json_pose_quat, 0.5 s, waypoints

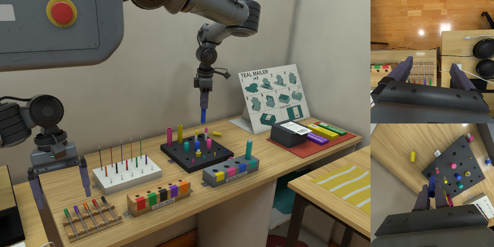R 400 -596 182, 1 -1 -100, -93 36 -1, 18. L -10 -13 170, -24 -6 -97, 4 100 -7, 94. Base. Camera -661 -22 624, 83 -38 -40, -41 -91 2
{"right": {"position": [0.400, -0.596, 0.182], "rotation": [0.002, -0.568, 0.823, -0.005], "gripper": 0.018}, "left": {"position": [-0.010, -0.013, 0.170], "rotation": [0.118, -0.025, -0.992, 0.033], "gripper": 0.094}, "base": [0.000, 0.000, 0.000]}

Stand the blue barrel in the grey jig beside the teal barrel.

{"right": {"position": [0.251, -0.601, 0.167], "rotation": [0.002, -0.568, 0.823, -0.001], "gripper": 0.012}, "left": {"position": [-0.011, -0.013, 0.170]}}
